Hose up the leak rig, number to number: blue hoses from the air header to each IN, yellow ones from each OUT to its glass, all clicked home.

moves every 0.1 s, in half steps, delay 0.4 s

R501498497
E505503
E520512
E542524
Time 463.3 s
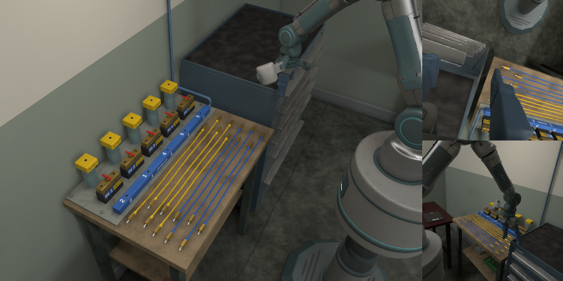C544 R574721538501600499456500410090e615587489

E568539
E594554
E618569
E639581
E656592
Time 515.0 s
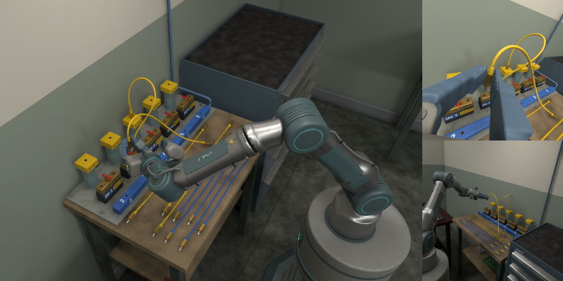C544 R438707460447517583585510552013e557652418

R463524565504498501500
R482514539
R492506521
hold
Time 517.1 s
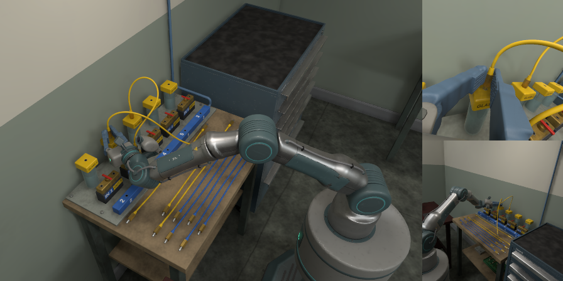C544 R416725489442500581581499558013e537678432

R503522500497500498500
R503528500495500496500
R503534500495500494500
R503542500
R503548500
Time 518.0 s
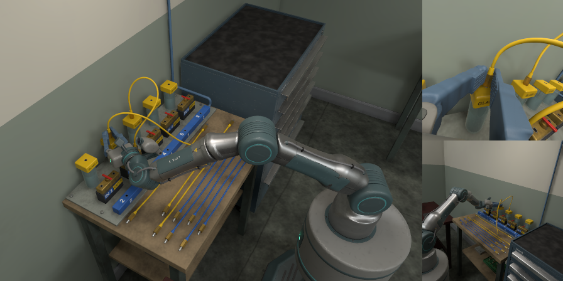C544 R416727489442501582582500558013e535680432

R503526500497500493500
R503512500499500494500
R503502500500500497500
R503494500501498498500
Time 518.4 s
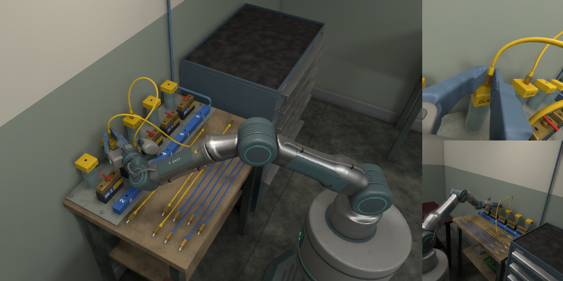C544 R416727489442500582582500558013e535681432

R503492500
hold
hold
R503492500502500501518
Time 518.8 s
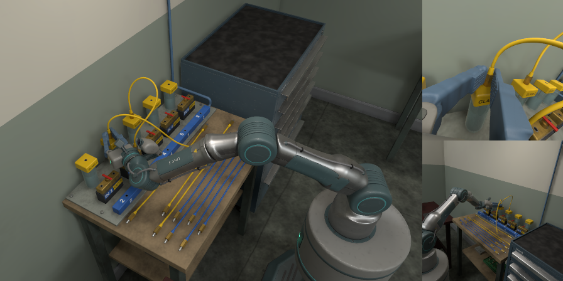C544 R416727489442501582582499558013e536680432

hold
hold
hold
hold
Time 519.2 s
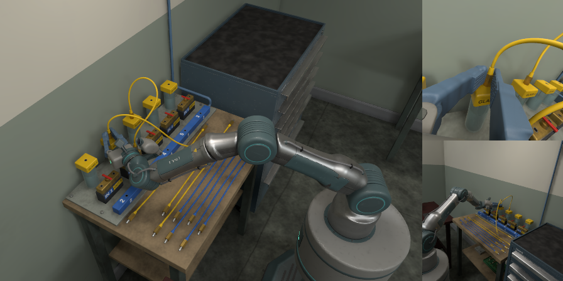C544 R416727489442501581581499558013e536679432

R503498500
R514496483
R538492454
R559484422491500506500
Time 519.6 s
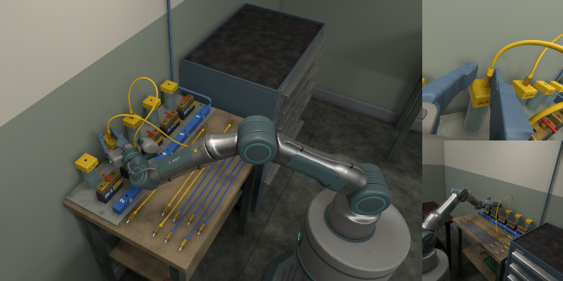C544 R416727489442500581581499558031e536679432

R574478401475504514500
R581476403457508525500
R583478412441514536500
R584484438434522541500
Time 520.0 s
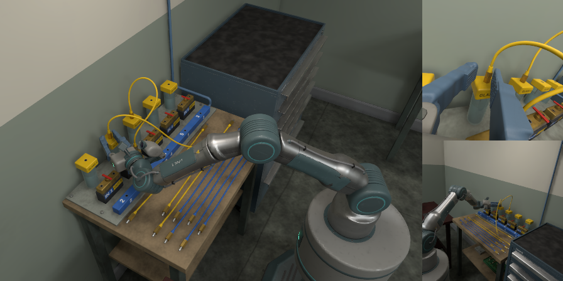C544 R420726483441500581581499559031e538676430

R590492468433530541500
R588500500435536541500
R583506523438542541500
R573512540441546541500
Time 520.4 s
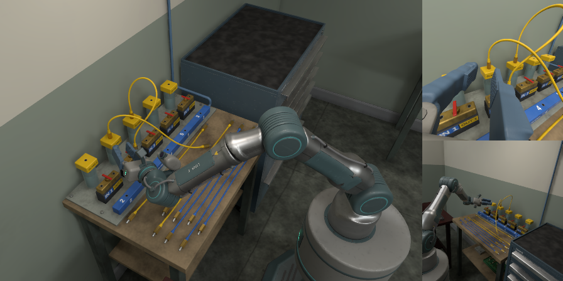C544 R436721464445515582581534548031e549661420

R563514546445550541500
R557512548448552542500
R554512546450554541500
R553512546454556542500
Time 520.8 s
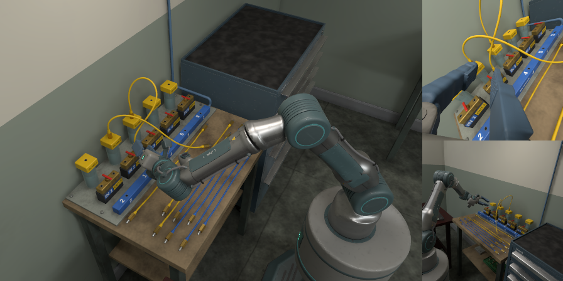C544 R453722464459537583572570505031e560650419

R550512545456558541500
R548510544458558540500
R547510544460560540500
R548510543462562539500
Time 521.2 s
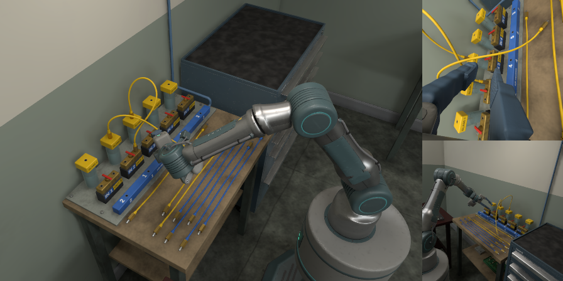C544 R464725474475556579540580455031e565645425

R545510540462562537500
R545508540464564536500
R545510541465564535500
R545510539467566534500
